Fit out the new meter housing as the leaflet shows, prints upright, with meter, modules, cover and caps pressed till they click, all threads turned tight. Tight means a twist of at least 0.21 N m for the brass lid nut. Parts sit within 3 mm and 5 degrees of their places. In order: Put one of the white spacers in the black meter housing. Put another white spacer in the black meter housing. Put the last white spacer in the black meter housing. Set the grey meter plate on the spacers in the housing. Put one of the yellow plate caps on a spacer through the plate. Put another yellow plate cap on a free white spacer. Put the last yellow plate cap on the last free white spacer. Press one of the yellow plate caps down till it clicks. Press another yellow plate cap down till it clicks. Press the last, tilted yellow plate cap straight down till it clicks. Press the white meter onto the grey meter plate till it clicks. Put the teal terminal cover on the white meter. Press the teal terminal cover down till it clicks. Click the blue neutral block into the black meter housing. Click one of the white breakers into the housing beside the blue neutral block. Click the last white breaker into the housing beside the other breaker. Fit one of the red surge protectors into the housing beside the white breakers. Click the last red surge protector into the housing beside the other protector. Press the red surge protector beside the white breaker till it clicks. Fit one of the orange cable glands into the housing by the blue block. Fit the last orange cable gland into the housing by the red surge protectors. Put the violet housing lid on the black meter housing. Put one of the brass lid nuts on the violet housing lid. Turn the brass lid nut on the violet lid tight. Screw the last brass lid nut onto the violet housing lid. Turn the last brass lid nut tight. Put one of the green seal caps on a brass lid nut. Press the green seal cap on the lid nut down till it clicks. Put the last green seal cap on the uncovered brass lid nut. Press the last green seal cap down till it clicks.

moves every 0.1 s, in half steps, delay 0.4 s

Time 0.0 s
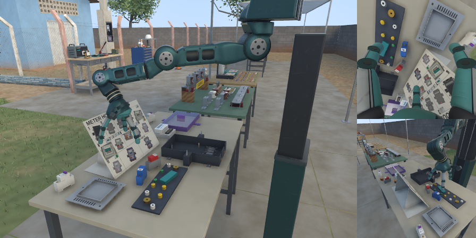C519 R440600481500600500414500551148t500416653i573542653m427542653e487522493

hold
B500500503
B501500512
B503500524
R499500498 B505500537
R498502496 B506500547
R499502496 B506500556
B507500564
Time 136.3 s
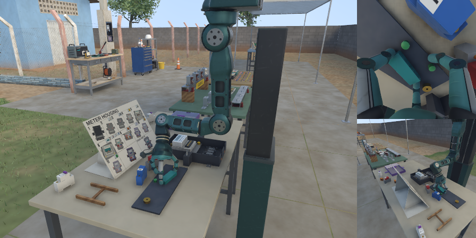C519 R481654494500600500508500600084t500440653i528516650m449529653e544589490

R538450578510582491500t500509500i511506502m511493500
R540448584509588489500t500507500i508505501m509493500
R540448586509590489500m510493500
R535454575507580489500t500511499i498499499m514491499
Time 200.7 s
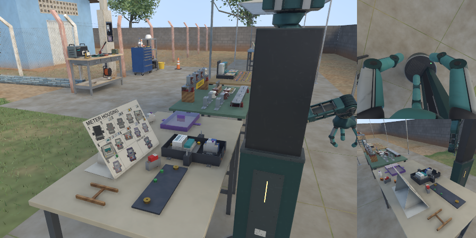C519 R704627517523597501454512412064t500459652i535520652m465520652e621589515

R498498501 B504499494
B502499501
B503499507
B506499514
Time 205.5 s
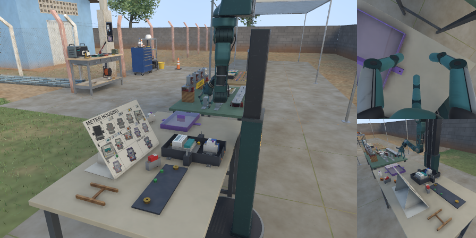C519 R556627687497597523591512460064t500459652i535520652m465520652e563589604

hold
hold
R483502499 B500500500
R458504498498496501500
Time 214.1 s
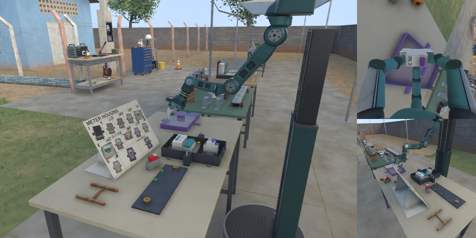C519 R493625642462575554531455584030t500468652i528516652m495503643e579573596

hold
hold
hold
hold
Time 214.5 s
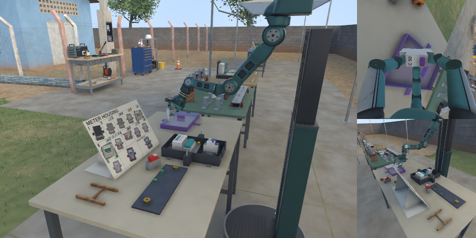C519 R492626643463575554531455584030t500468652i528516652m495503643e578573597

R499490496512468484500
R503480489520436469500
R507480475514424477500
R513492465503426489500
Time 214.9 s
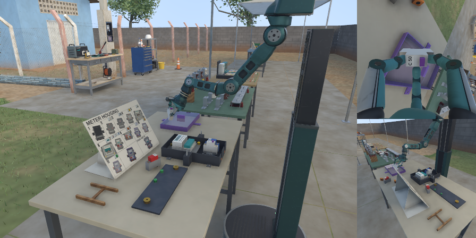C519 R492625643463575554531455584030t500468652i528516652m495503643e578573597

R515498458498420494500
R512498457496414495500
R511500453499410496500
R511500453499410496500
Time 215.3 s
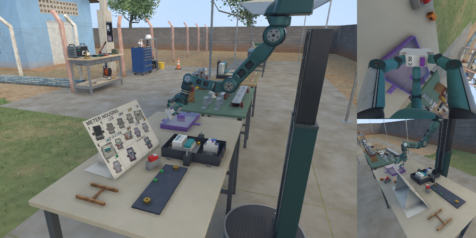C519 R494623638450577539480445581030t500468652i528516652m495503643e577572598

R513500450501410496500
R513498450503408495500
R514498448503408495500
R513498446503408497500
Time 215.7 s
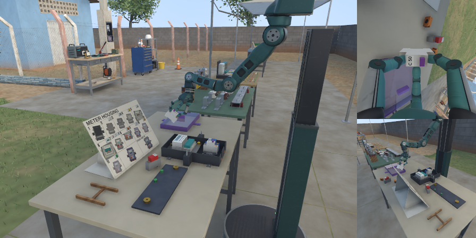C519 R496623627439579500432448552030t500468652i528516652m495503643e576570602

R515498444503408497500
R514498442505408496500
R516498439506410498500
R521498436508410498500
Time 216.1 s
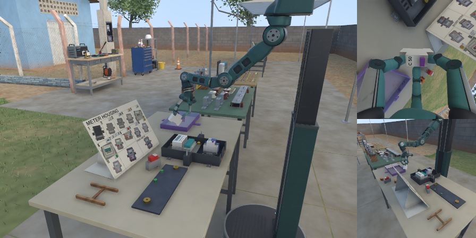C519 R500623615454581464414450496030t500468652i528516652m495503643e569563603

R524498433510410497500
R525498428510410499500
R531500422513410500500
R537498414515412502500
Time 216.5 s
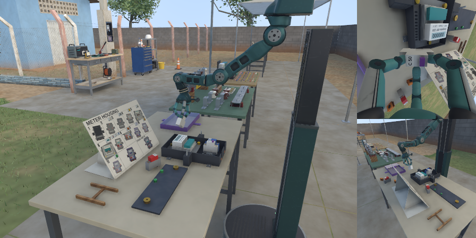C519 R505623601488584447436453440030t500468652i528516652m495503643e562559598

R545498404520414505500
R555498394526416509500
R567498387530426516500
R575498384530436523500
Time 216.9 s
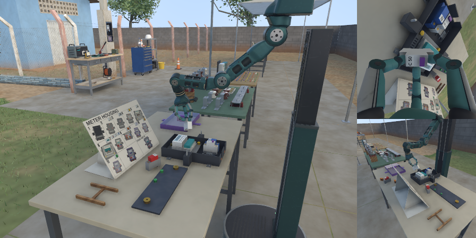C519 R512622585521589459489461409030t500468652i528516652m495503643e563565583

R580498387528450525500
R577498398526466526500
R559500424517478522500
R540502451508488514500
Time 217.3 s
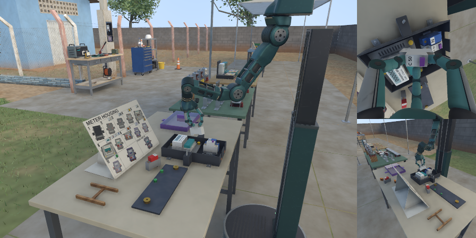C519 R526622562524597494545484412030t500468652i528516652m495503643e583579565

R521504473504494507500
R508506485
R503506495
R499504498
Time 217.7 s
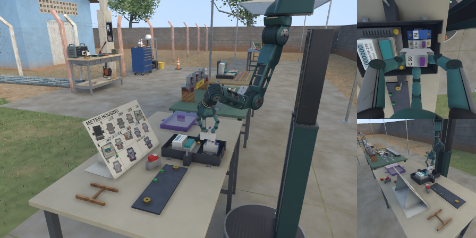C519 R539622546506599512562506422030t500468652i528516652m495503643e600585559

R500502500500498500500
hold
hold
hold
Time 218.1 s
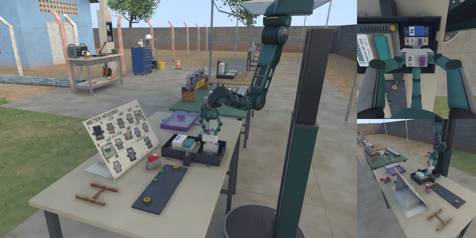C519 R540624544505599513563507422030t500468652i528516652m495503643e601585559

R498502501498498501500
R498508501
R501524502
R502542501
R500550500
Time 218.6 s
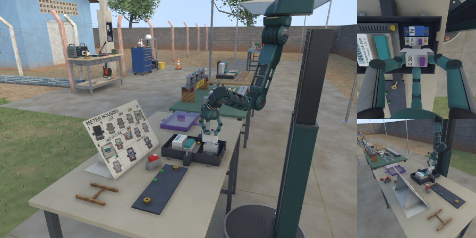C519 R540624544505599513563507423030t500468652i528516652m495503643e601585559

R500550500501500502500
R500550500
R502546499
R500532500
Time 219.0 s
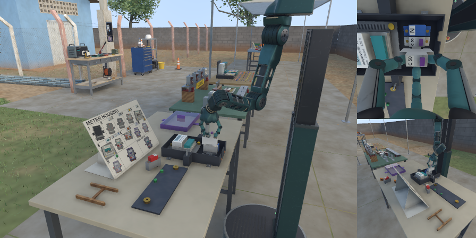C519 R540631544505599512564506423030t500468652i528516652m495503643e602586560

R500518500
R500512500
R500510500
hold
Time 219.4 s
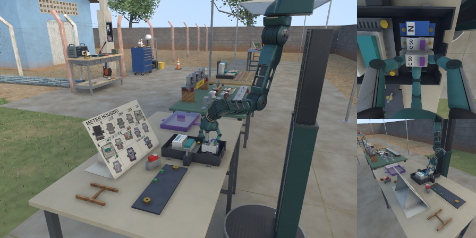C519 R540641544504599513564507423030t500468652i528516652m495503643e603586561

hold
R500504500t500524490i472482485m504498497
R499508498t500531485i463478477m512493491
R499512498t500532484i462477476m512493490
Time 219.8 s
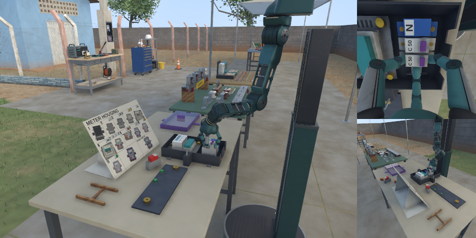C519 R540643544504599513564507423030t500468652i528516652m495503643e603586561

R500516500i462477475m509495493
R500520500t500531485i462477477m507496495
R500524500i462477476
R500528500t500532485i461477475m509495493
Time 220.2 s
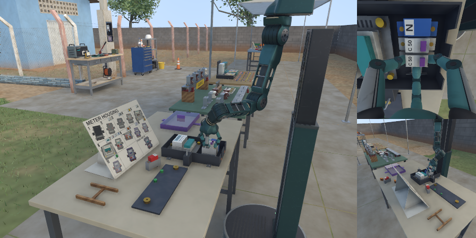C519 R540644544504599513564507423027t500469651i528516652m498501641e603586560

R500532500
R500536500
R496502499499500498500t500533483i459476473m510494492
R498502499498500499500
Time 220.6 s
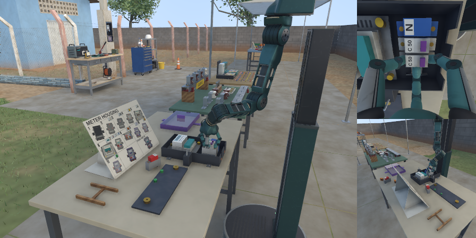C519 R540644544504599514564508423026t500469651i528516651m499501640e603586560

hold
R498504499
hold
hold
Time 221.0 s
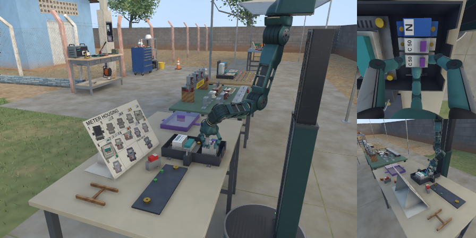C519 R540644544505599514564508423026t500470651i528516651m499501640e603586560

R498500499500500500500
hold
hold
hold
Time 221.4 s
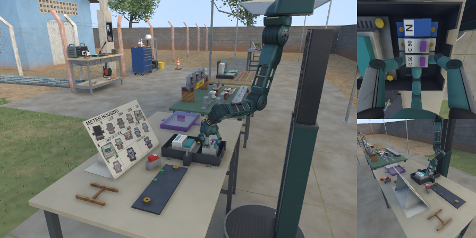C519 R540644544504599514564508423026t500470651i528516651m499501640e603586560

R500500500500500500500
hold
hold
hold
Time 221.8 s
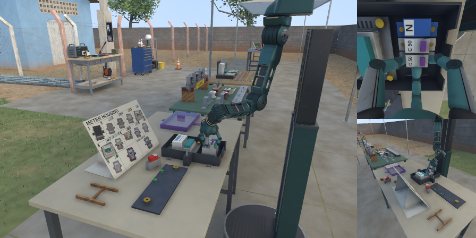C519 R540644544504599514563508423026t500470651i528516651m499501640e603586560

hold
hold
hold
hold
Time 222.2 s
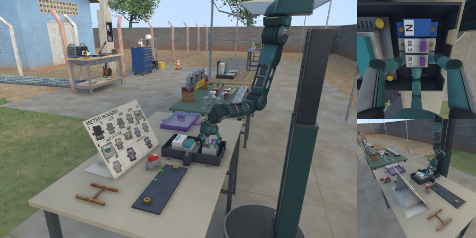C519 R540644544504599514563508423027t500469651i528516652m499501641e603586560

Rt500530486i462478476m510495492
Rt500514495i481489493m505498497
Rt500499500i500500501m500500501
Ri501500500m499501500
Rt500499500i501501500m498501500
Rt500499500m498501500
Rt500497500i502501500m497502501
Rt500491500i507504500m482511507
Rt500490500i509505500m474515509
Rt500494501i506503501m475514509
Rt500500501i501500500m483510505
R500494500t500503500i497498500m491505502
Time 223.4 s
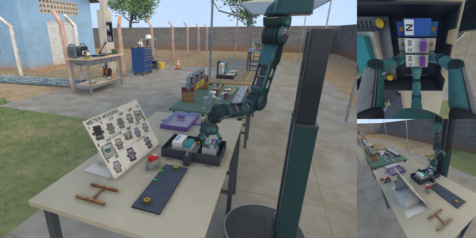C519 R540644544504599514563508423038t500463652i532519652m493504643e603586560

R498484501496500501500m495503501
R494470508494500502500t500501500
R489456518494498500500
R474456545490496501500
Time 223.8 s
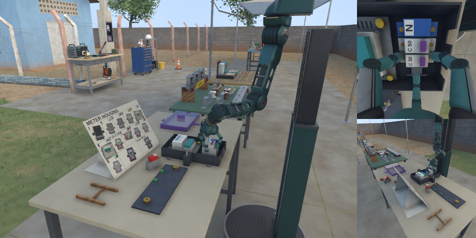C519 R540644544504599514563508423064t500459652i537521652m468518652e603586560

R454464578483496505500
R440478601477496507500
R433492611473494508500
R429498614473494508500
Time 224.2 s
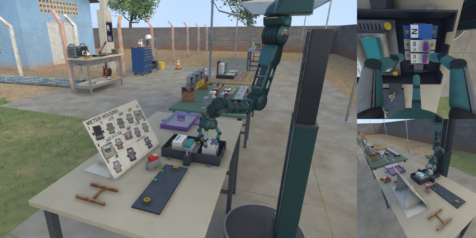C519 R537635549503600508564504424064t500460652i535520652m466520652e603586563

R429500614473496508500
R429502612473496508500
R429502613473496508500
R429500612473498508500
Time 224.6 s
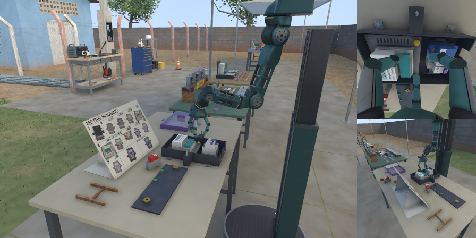C519 R523633571499599489567492427064t500460652i535520652m466520652e600586572

R429500614473500508500
R448500586481494508500
R470500548492486509500
R489500518498488507500
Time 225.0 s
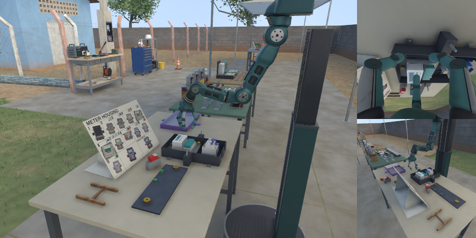C519 R507633595495595468570481431064t500460652i535520652m466520652e586580584

hold
hold
R499500498501500502500
hold
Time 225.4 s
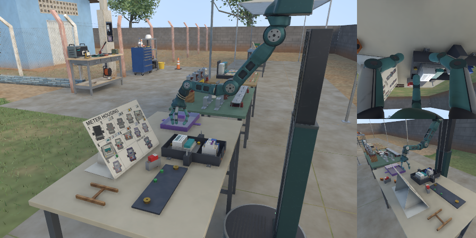C519 R499633608493591459576478438064t500460652i535520652m466520652e577573594

hold
B504500500
B514500500
B527500500
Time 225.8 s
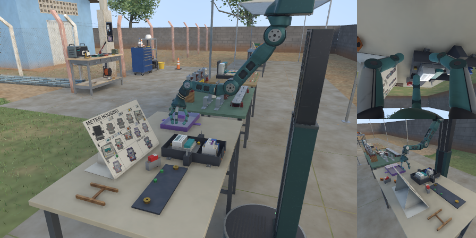C519 R499633607492591459576479439064t500460652i535520652m466520652e577574594

B539500501
B549500501
B557500501
B561500501
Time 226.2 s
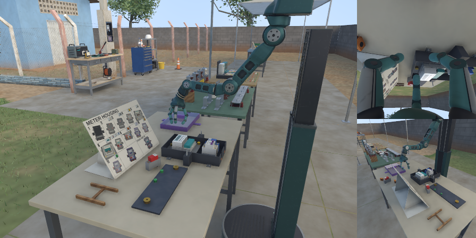C519 R495632609491591459576480439064t500460652i535520652m466520652e572574596

B563500501
B563500501
B560500500
B553500500
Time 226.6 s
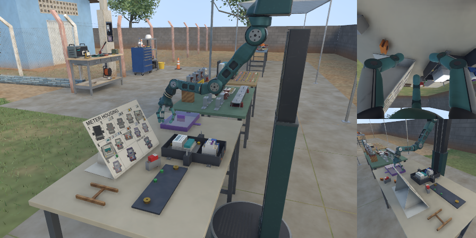C519 R471633618492591459576479439064t500460652i535520652m466520652e550574604

B546500501
B536500501
B523500500
B510500500
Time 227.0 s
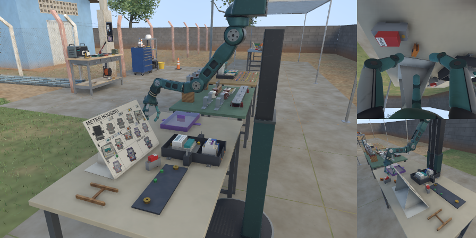C519 R447633627492591459576479439064t500460652i535520652m466520652e526574614

hold
hold
hold
hold
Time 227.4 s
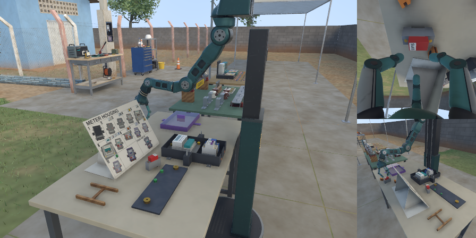C519 R436633631493591459576478439064t500460652i535520652m466520652e515574618

hold
hold
hold
hold
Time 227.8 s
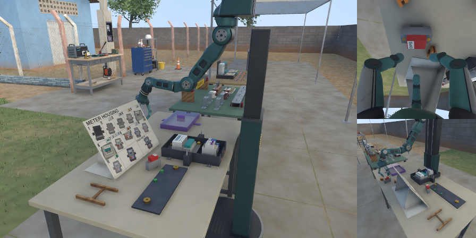C519 R437632630492591459576479439064t500460652i535520652m466520652e516574617

hold
hold
hold
hold
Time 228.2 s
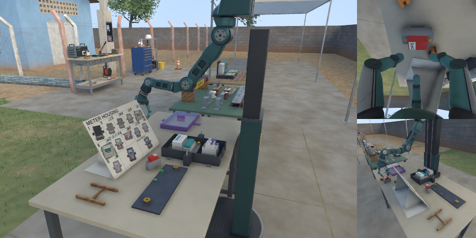C519 R437633630492591459576479439064t500460652i535520652m466520652e516574617

hold
hold
hold
hold
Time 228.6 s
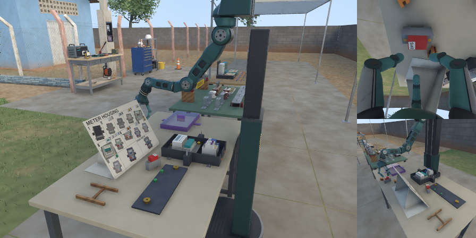C519 R437633631492591459576479439064t500460652i535520652m466520652e516574617

hold
hold
R504504505502502499500
R509508510
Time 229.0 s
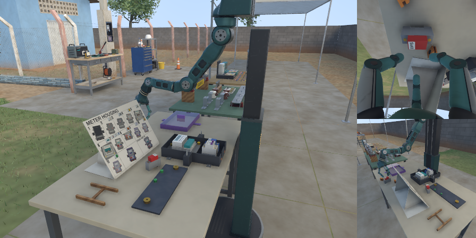C519 R437633630492591459576479439064t500460652i535520652m466520652e516574617

R507516509502502499500
R503524503
R500528500
R500528500
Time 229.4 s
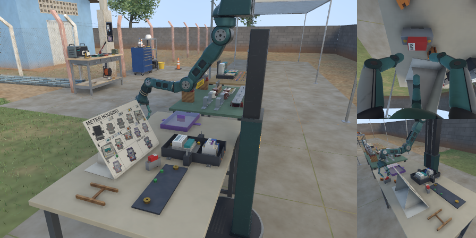C519 R438633632492591460576479438064t500460652i535520652m466520652e516574618

R500526500
R500524500
R500516500
R500508500
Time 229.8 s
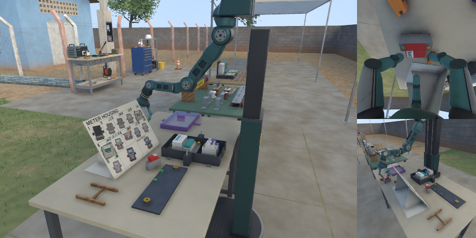C519 R438639632492591460575479438064t500460652i535520652m466520652e516574618

hold
hold
Rt500503500i498499500m502499500
Rt500508500i493496500m507496500
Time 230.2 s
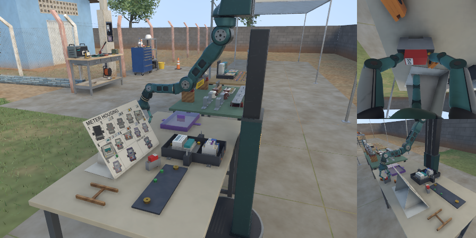C519 R438643632492591460575479438063t500460652i535520652m466520652e515573618

Rt500512500i490494500m510494500
Rt500504500i496498500m503498500
Rt500503498i495497498m504497498
Rt500510495i485492493m512493494
Rt500518493i477487489m520488490
